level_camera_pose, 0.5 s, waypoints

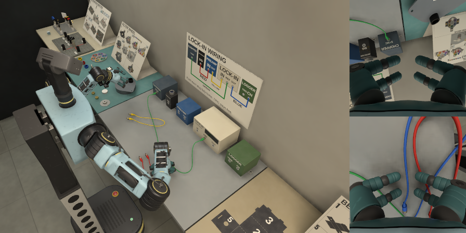R -60 1196 730, 1 100 0, -98 1 -21, 23, tips 19 -19 109, 19 20 109, -19 20 109, -19 -20 109. L -308 996 1302, 58 57 58, -56 -24 79, 24, tips 19 20 109, 19 -20 109, -19 -19 109, -19 20 109. Base. Camera 1194, 0 72 70, 100 0 0
R485799433501600500402501479023t500500500i500500500m500500500r500500500 L423749575558557558444476579024t500500500i500500500m500500500r500500500 B500500500

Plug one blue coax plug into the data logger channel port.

R484782436501600500402501482023t500500499m500501500 Lt500500499i500499500m500499500
